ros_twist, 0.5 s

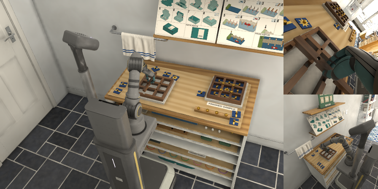R 457 68 93, 0 12 -99, -1 -99 -12, 14, tips 12 25 105, 17 51 105, 3 51 105. Base. Camera -837 -626 1341, 63 38 -68, 43 -90 -11

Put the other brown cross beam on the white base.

twist: {linear: {x: 0.006, y: 0.016, z: -0.008}, angular: {x: 0.00, y: 0.00, z: 0.00}}
gripper: {position: 0.000}
thumb: {thumb_x: 0.000, thumb_y: 0.000, thumb_z: 0.000}
index: {index_x: 0.000, index_y: 0.000, index_z: 0.000}
middle: {middle_x: 0.000, middle_y: 0.000, middle_z: 0.000}
cmd_vel: {linear: {x: 0.000, y: 0.000}, angular: {z: 0.000}}
